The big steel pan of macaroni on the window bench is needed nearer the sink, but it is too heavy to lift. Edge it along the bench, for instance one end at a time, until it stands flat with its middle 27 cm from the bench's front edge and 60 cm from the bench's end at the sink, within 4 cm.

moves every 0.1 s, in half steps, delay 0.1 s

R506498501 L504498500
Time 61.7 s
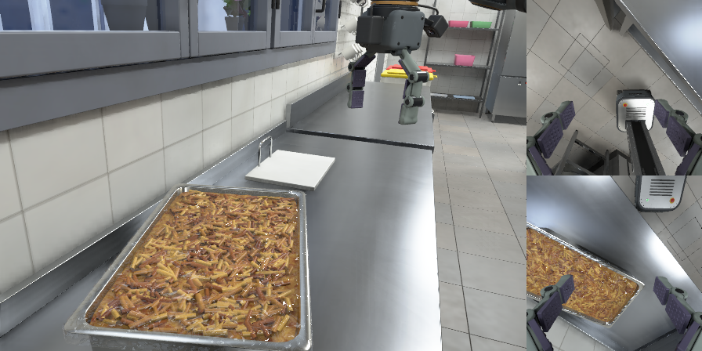C520 R541528399500600500541500409106e604475452 L553578231500600500459500591106e627533264

R506502501 L504502500
R506514501e499510498 L504514500e497510499
R507530500e500532500 L503530501e497526499
R507546500e500548500 L503546501e497542499
R506558501e498564501 L502558499e497548499
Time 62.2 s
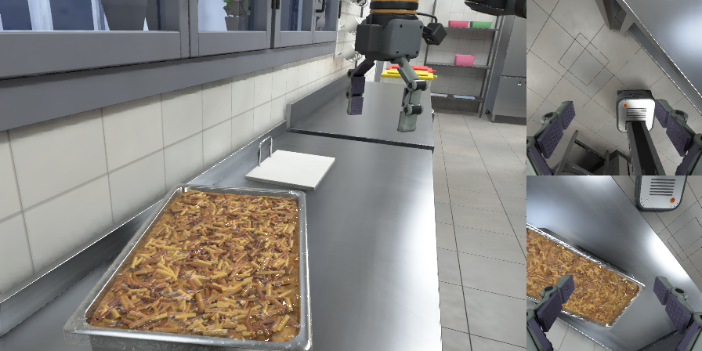C520 R541532399500600500541500409106e604477452 L553582231500600500459500591106e627535264

R506558501e498564501 L503558498e499548498
R506552501e498556501 L503554498e499546498
R507546503e500546500 L503546498e497544499
R508544502e502542499 L504544500e497544499
R508546502e500544500 L504546500e497544499
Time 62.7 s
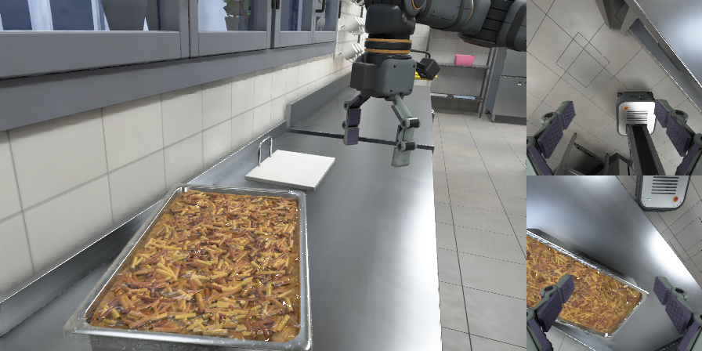C520 R541545399500600500541500409106e603491452 L553595231500600500459500591106e627546264

R507544500e502540499 L503544501e497544499
R506546501e501540497 L502546499e497544499
R506546501e501540497 L502544499e497546499
R506542501e502532496 L502540499e496546498
R506528501e502518496 L504528500e496538498
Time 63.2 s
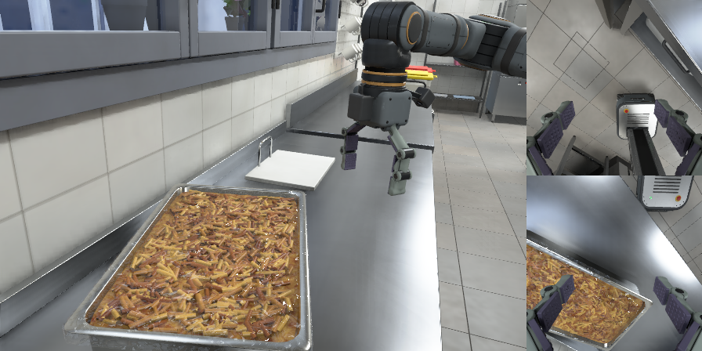C520 R541556399500600500541500409106e603502452 L553605231500600500459500591106e627557264

R506512501
L504502500
hold
hold
hold
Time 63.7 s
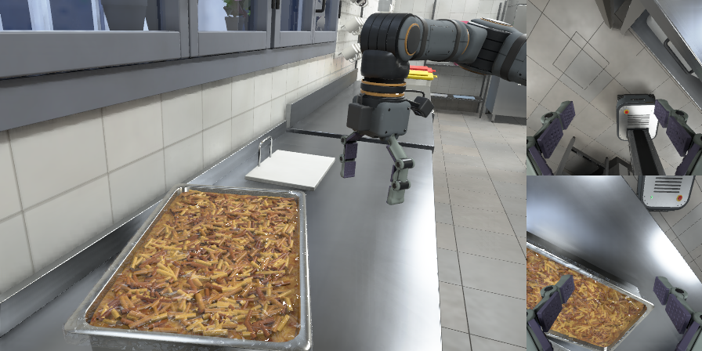C520 R541558399500600500541500409106e604504452 L553608231500600500459500591106e627562264

R496506528504494500460
R489514554508488498460
R479522581513480494460
R476530595518476491460e493560500
R474534607523472491465e494534499
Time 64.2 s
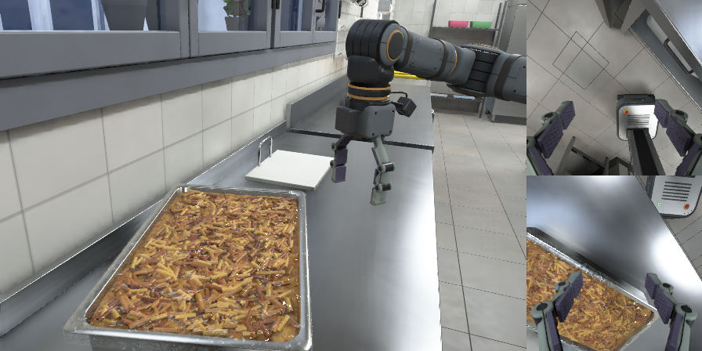C520 R538561409502600505549503413081e602515453 L553608231500600500459500591106e626562264

R475536612524470490500e500522500
R474538619525468492500e499512498 Le497498499
R474536622525466492500e498524501
R475536623524466493500e495546496
R475532623523468491500e494558494 Le497496499
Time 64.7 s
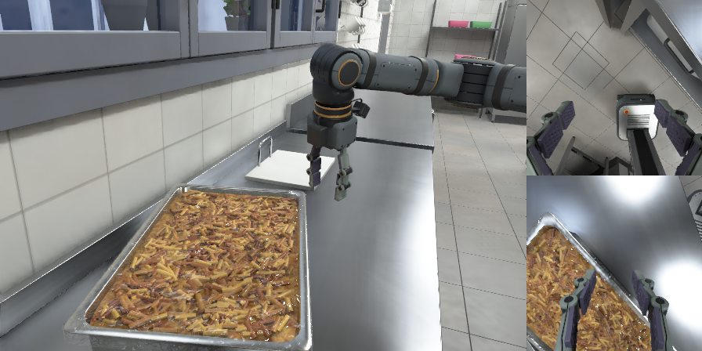C520 R530570434506597522569512428053e601521453 L553608231500600500459500591106e627563263

R476530622523468491500
R475526621523466491500
R475522621521466492500
R474518619518466491500
R473514617516466492500
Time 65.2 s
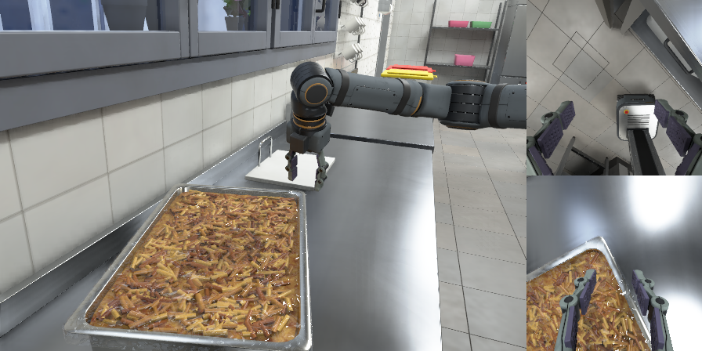C520 R523576461506592538585515450053e600532451 L553608231500600500459500591106e627563263

R471512614515466493500
R469514606510468494500
R468520597507468496500
R465536580502468496500
R463550565500468496500
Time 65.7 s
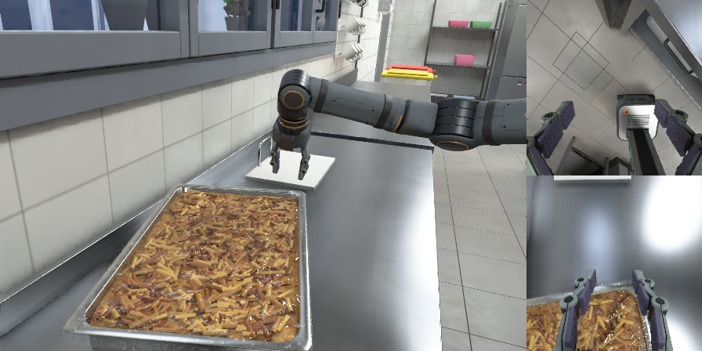C520 R515581485501590544596512473053e595540445 L553608231500600500459500591106e627563263

R463562544500470496500
R468562524498474497500
R476552510499478498500
R483538503500484500500
R493522500
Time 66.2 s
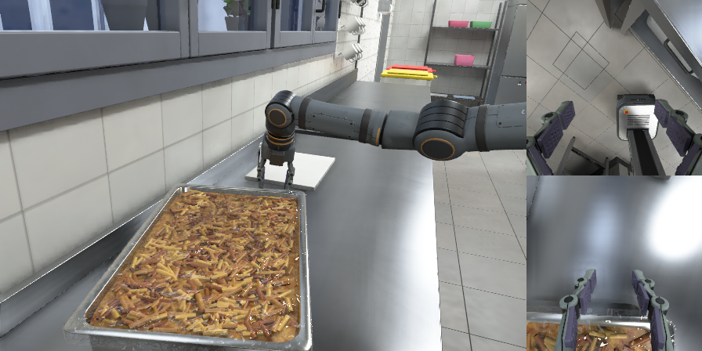C520 R507594493496592540599507492053e583541433 L552608231500600500459500591106e627563263

hold
hold
hold
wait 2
R504494488
R504496476
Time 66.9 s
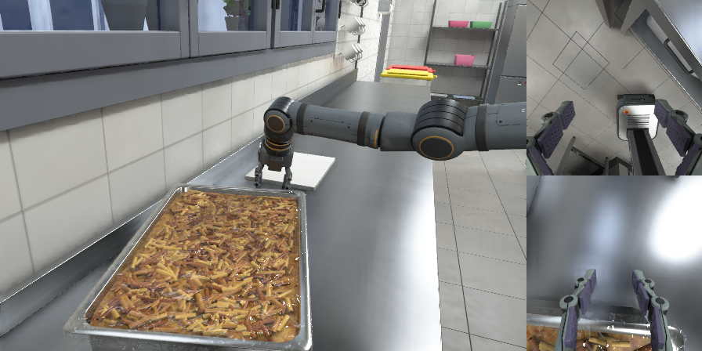C520 R506596494495591541600508495053e581540431 L553608231500600500459500591106e627563263

R505496469
R506498471
R505498474
R504498476497498499500
R504498479
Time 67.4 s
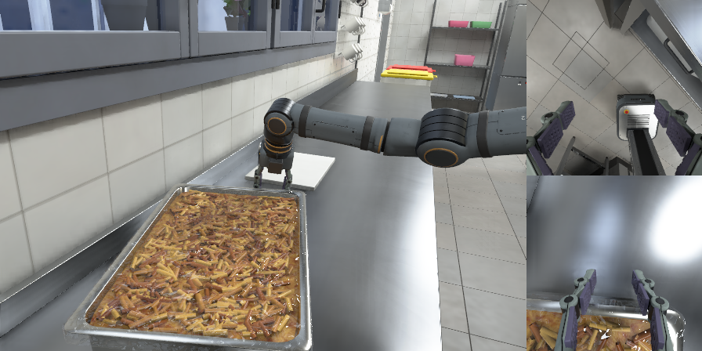C520 R506596488495591541600508495053e585545433 L553608231500600500459500591106e627563263

R505498481496500500500
R504498476496500500500
R506498471
R510498466497500499500 L504500495
R512496458497502499500 L505500492
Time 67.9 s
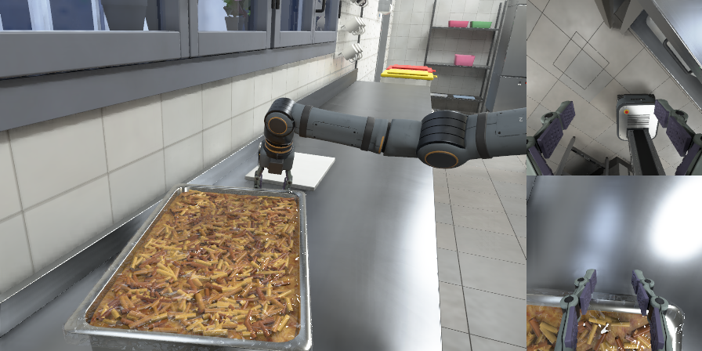C520 R506596487495592540600508495052e586546435 L552608232500600499459501591106e626563263

R518496449497504499500
R523496441498504501500
R526496435498506501500
R525494438498504501500
R524494440498504501500
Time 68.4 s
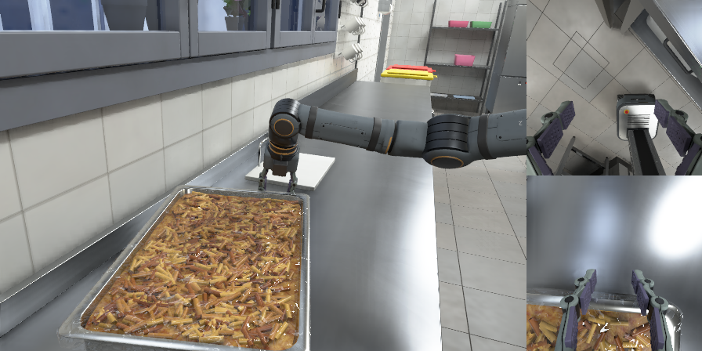C520 R509596482496592540599508492052e591547439 L553608231500600500459500591106e627563263

R525494445497504499500 L500502500
R527494444497506499500
R527494444497508499500 L502500496
R527492441498508501500 L503500493
R527492441498510501500
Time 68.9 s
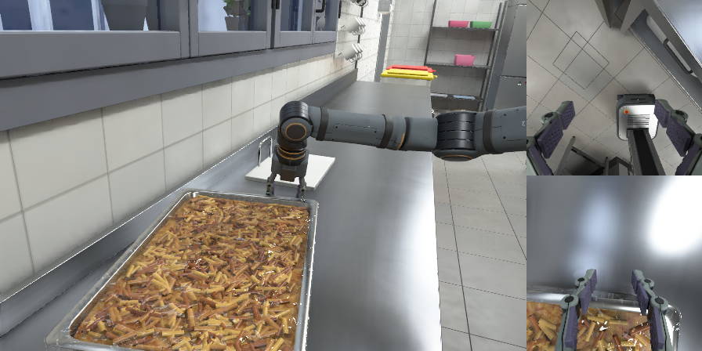C520 R514596474497592540599508489052e597545445 L553608231500600500459501591106e627562263

R526492442 L503502493
R524492440497510499500
R523492441
R523490439497508499500
R522490437498508501500
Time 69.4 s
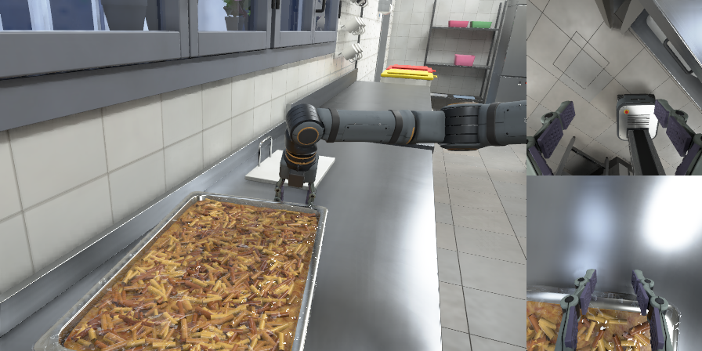C520 R519596466500592540598508483052e601542449 L553608231500600500459501591106e626562263

R523490434498510501500
R522490433498510501500
R523490430498508501500
R523490430498508501500
R522490428497508499500
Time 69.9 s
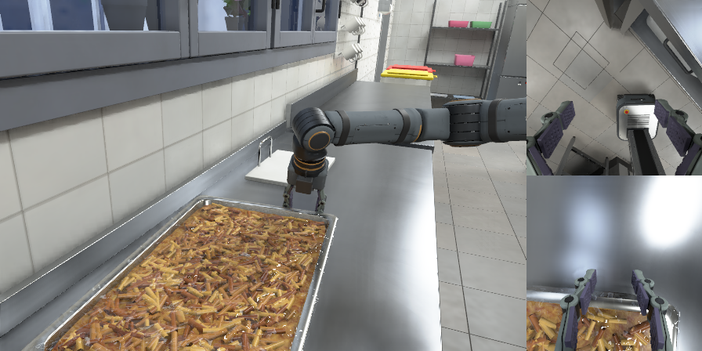C520 R524595457502592540597508476052e602540450 L553608231500600499459501591106e626562263

R520490429497508499500
R518490430497508499500
R515490437498506501500
R512490443497504502500
R508492453497502502500
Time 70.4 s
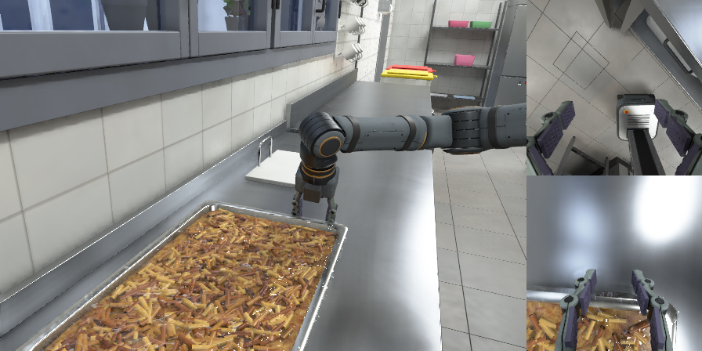C520 R528595446506592540595507469052e602544448 L553608231500600500459501591106e626562263

R505492459
R503492467498500501500
hold
hold
hold
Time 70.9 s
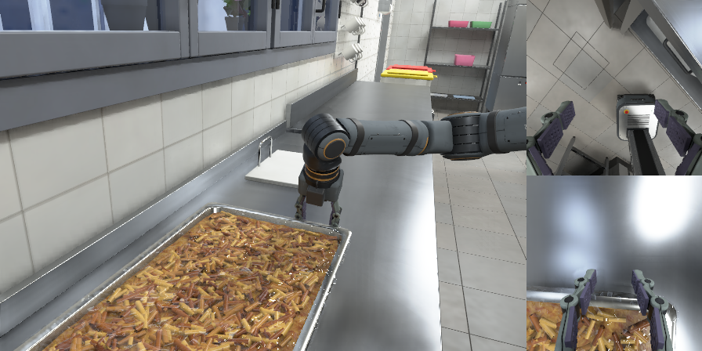C520 R529595443507592540594508467052e602547447 L553608232500600499459501591106e626562263

hold
R511496503
R513496529500498500503
R494486551506486501500
R461474563509472504500
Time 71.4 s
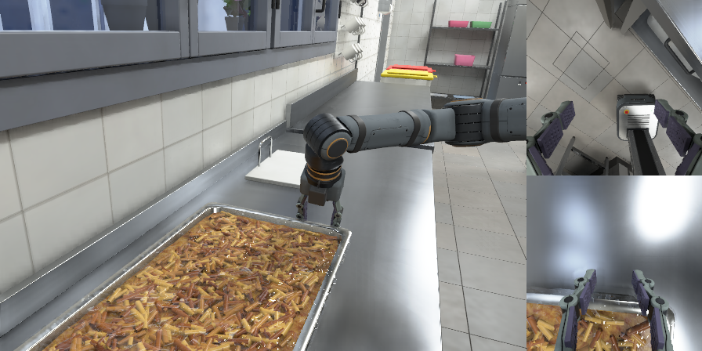C520 R530595444506591540595508468055e603540450 L553608229500600500459500591106e627562263

R441466564510462505500
R436466556512458504500
R431464540513458506500
R429464525514456508500
R427464514512456509500
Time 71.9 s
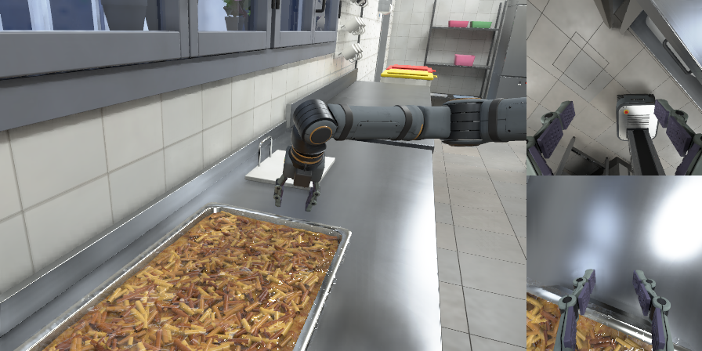C520 R516589457491588546599512497055e601540449 L552608232500600500459500591106e626563264

R426468510513456506500
R424472509513456506500
R423476505513456506500
R421476501513458506500
R421478494513458506500
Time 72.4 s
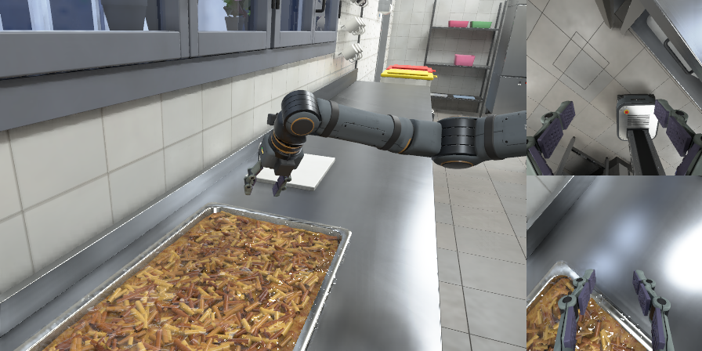C520 R498583459472584547594514531055e595549442 L553608231500600500459500591106e627563264

R421478490513456506500
R422482487513456506500
R423484486515456505500
R424490483515456505500
R425494480515456505500
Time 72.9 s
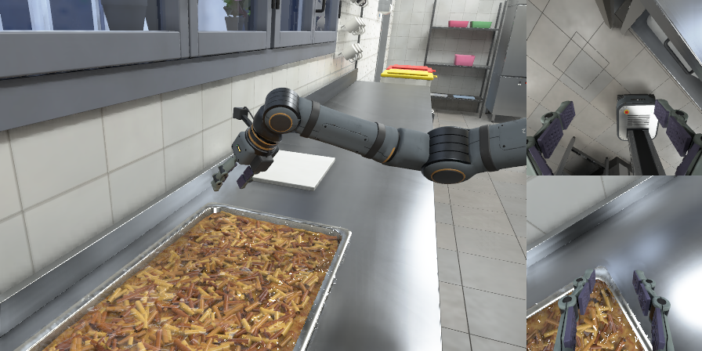C520 R480579457455579542578512561055e587552431 L553608231500600500459500591106e627563263

R427498477515458505500
R431504472514458503500
R436512469514458503500
R444522466513460502500
R453530465513464502500
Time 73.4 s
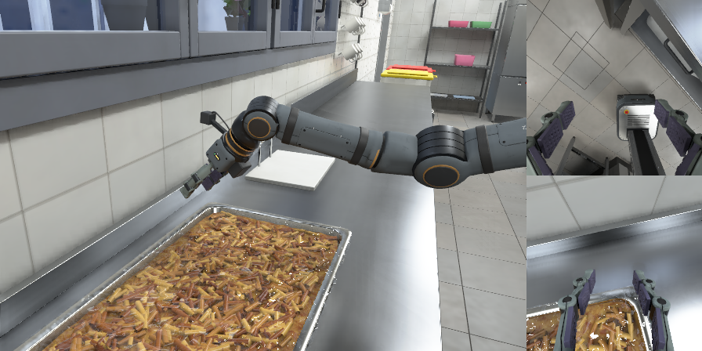C520 R464581452441574533554506584055e578550421 L553608231500600500459500591106e627563264

R466532467510470501500
R479530473507476500500
R491518482506484501500
R500506488
hold
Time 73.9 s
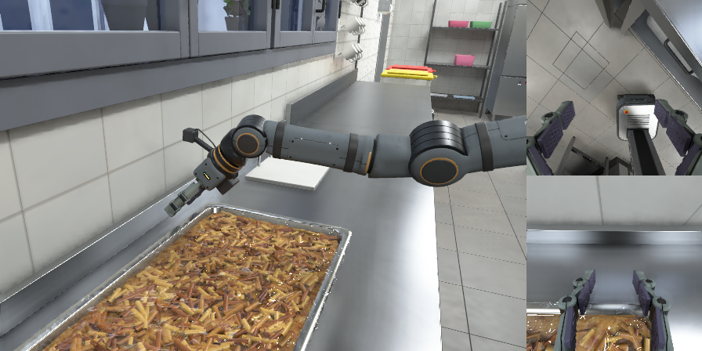C520 R457588447436572525537500593055e574546414 L552608231500600500459500591106e627563264

hold
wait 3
R506494499
R511492498
hold
hold
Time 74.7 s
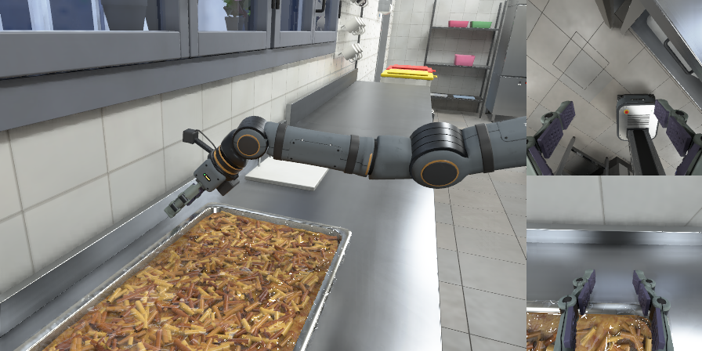C520 R457588446435572525536500593055e574547415 L553608231500600500459500591106e627563264

R506496499
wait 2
R506510499
R508522498
R511528495
R511522495
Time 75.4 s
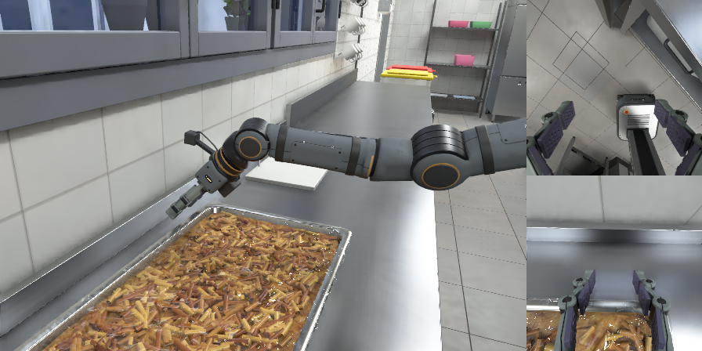C520 R458590446435572525536500593055e575549415 L553608231500600500459500591106e627563264

R516512495
R517504494499500498500
R522500494
R525502492498500497500
R529504489
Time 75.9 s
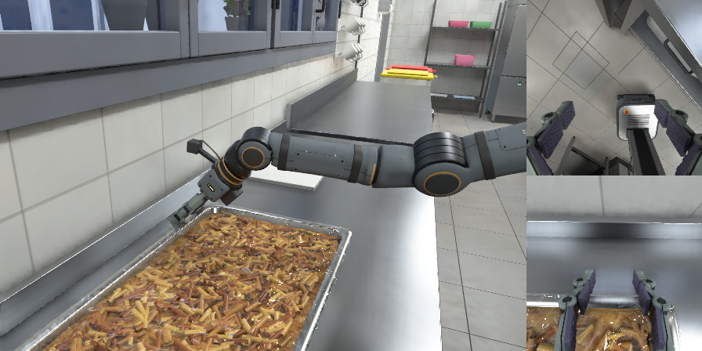C520 R459593446435572525537500593055e577552416 L552608231500600500459500591106e627563264

R535504488499500494500
R542506488496500490500
R548504490495502489500
R549504491494502487500
R550504493495504484500
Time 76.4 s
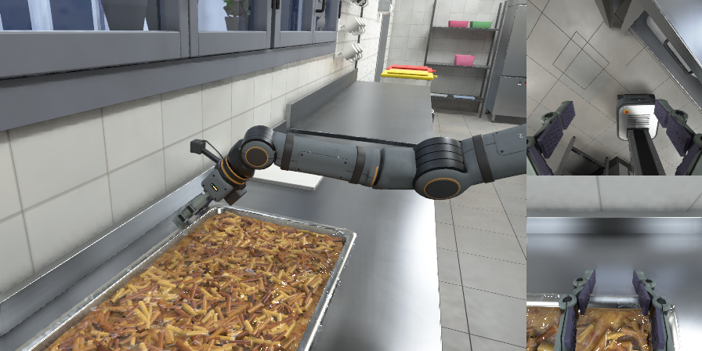C520 R462594445438574526538501592055e580554419 L552608231500600500459500591106e627563263

R553502495494504483500
R559502497493506481500
R566502497492506479500
R573500497491508477500
R578498494490508476500
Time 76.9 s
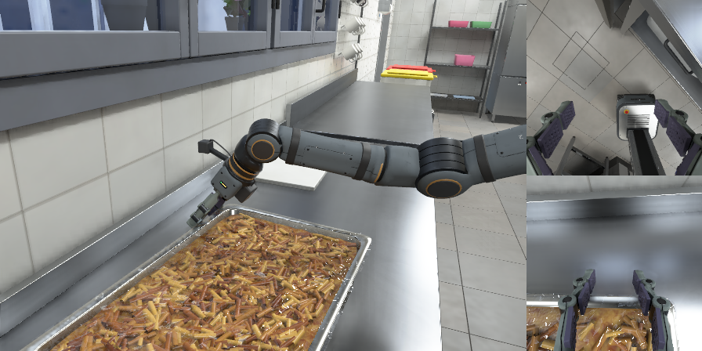C520 R470594445448582525544501590055e582555423 L552608231501600500459500591106e627563263

R581498495489510474500
R586496492488510472500
R589496488486510473500
R582496488487510475500
R574494487486510478500
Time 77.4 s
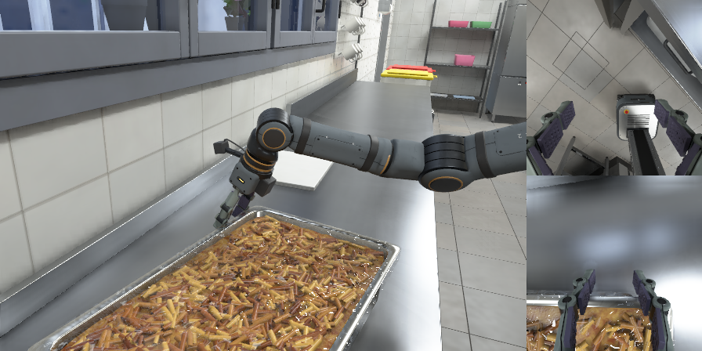C520 R485595445465591521553501585055e587555429 L552608231501600500459500591106e627563263

R564494486487508480500
R559494485490506483500
R550494486492504486500
R541494487494502490500
R529494487
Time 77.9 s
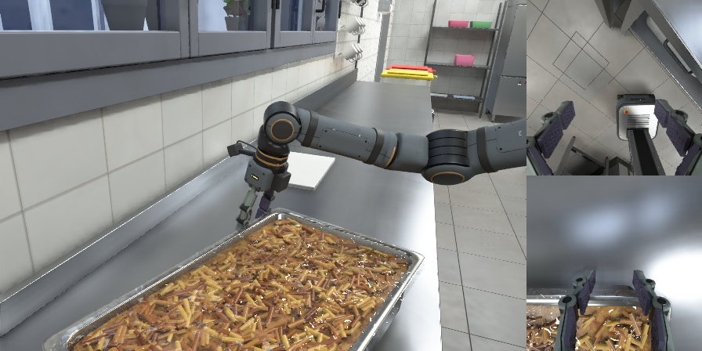C520 R496595444479597515559500580055e589553433 L552608231501600500459500591106e627563263

hold
hold
hold
R502494503499498498500
R487490517500500500500
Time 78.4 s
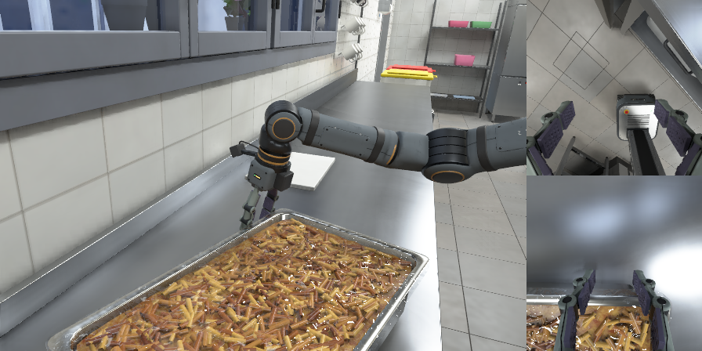C520 R497596444481597514560500580055e590553434 L552608231501600500459501591106e627563263

R479464527
R476440526501500502540
R486424520500500500540
R500418512500500500540 L501498502
R517418504502500499540 L504498500
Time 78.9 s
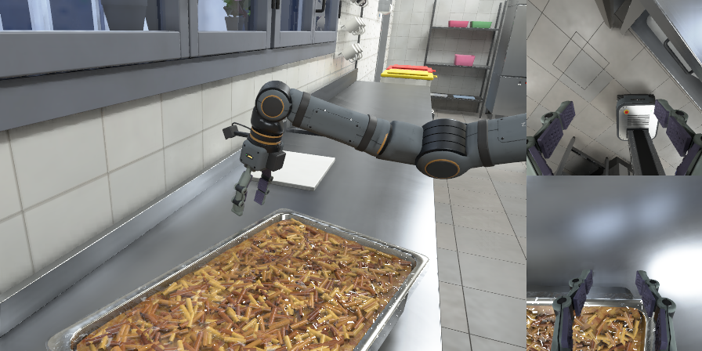C520 R493585448482597514560500580069e583548429 L552608231500600500459500591106e627563263

R525420499501500502531 L508498498
R527436495
R524452497500500500500
R515474498
hold
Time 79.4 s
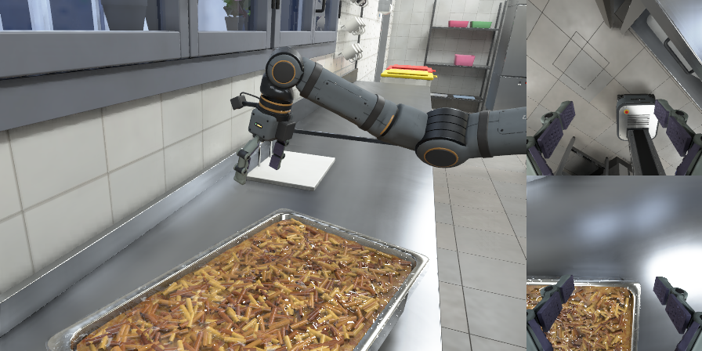C520 R497571448481597514560500580106e584544433 L553608231500600500459500591106e627563263

R505496497
hold
R506496499
hold
hold
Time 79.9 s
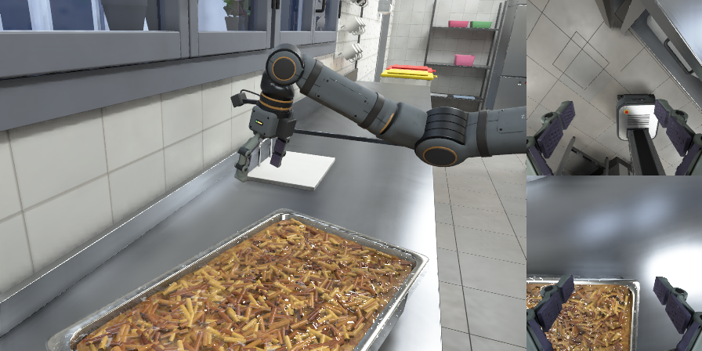C520 R497570448482597514560500580106e584544433 L553608231500600500459500591106e627563263

hold
R503498501
hold
R504498500
hold
hold
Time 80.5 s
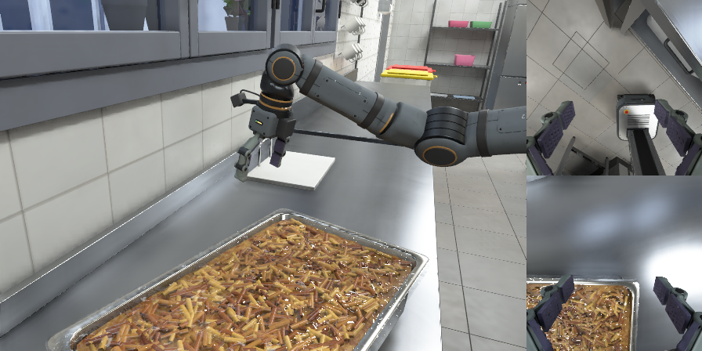C520 R497570449482597514560500580106e583544433 L553608231500600500459500591106e627563263

hold
hold
hold
hold
hold
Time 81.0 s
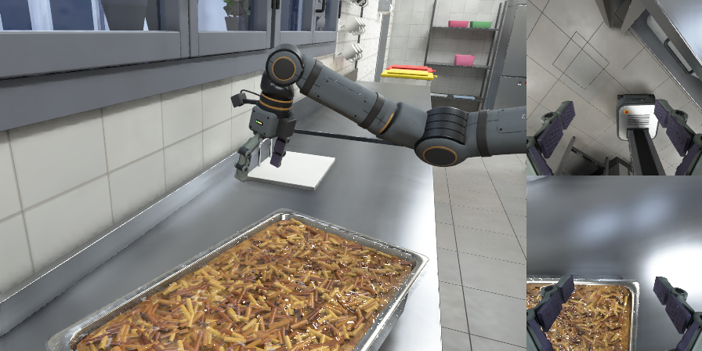C520 R497570449482597514560500580106e584544433 L553608231500600500459500591106e627563263

hold
hold
hold
hold
hold
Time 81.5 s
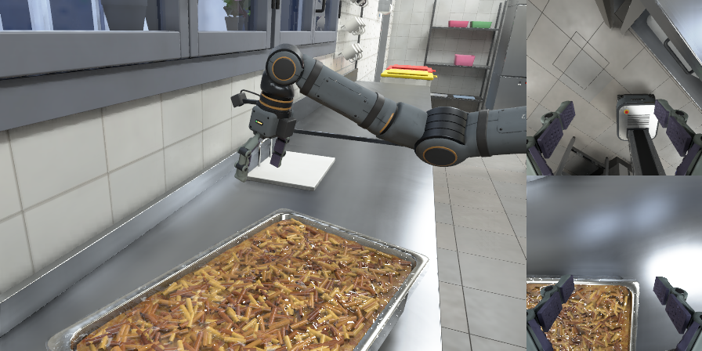C520 R497570449482597514560500580106e584544433 L553608231500600500459500591106e627563263

done
